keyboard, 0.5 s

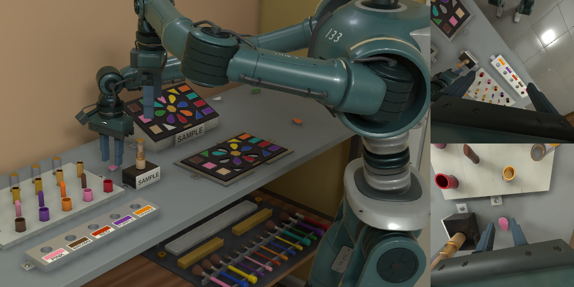R -236 795 1613, 0 100 -1, -84 1 54, 33. L -113 547 1388, 0 100 0, -6 0 -100, 110. Base. Camera 1672, 1 42 91, 100 -3 0

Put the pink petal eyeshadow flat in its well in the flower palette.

R> f2
